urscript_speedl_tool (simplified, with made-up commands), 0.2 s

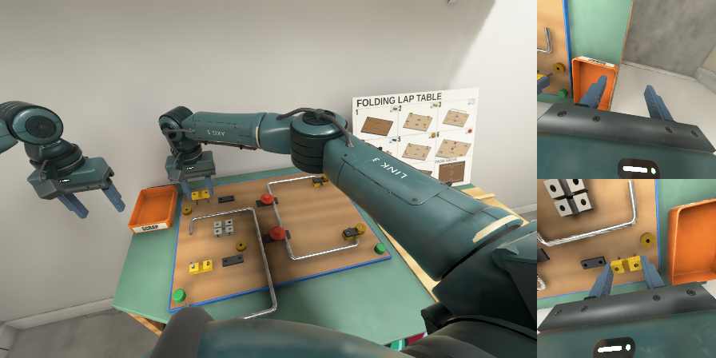R -193 413 412, 0 100 -1, -97 0 -23, 47. L -379 359 306, 1 100 0, -97 1 -23, 66. Base. Head -19 41. Camera 468, 0 66 75, 100 0 0

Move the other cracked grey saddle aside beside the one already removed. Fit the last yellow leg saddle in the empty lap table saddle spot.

right: speedl(in_tool([0.000, 0.001, 0.021, 0.00, 0.00, 0.00]), a=5)
right: rq_move(159)
left: speedl(in_tool([0.000, 0.000, 0.000, 0.00, 0.00, 0.00]), a=5)
left: rq_move(102)
set_base([0.000, 0.000, 0.00])
set_head([0.00, 0.00])
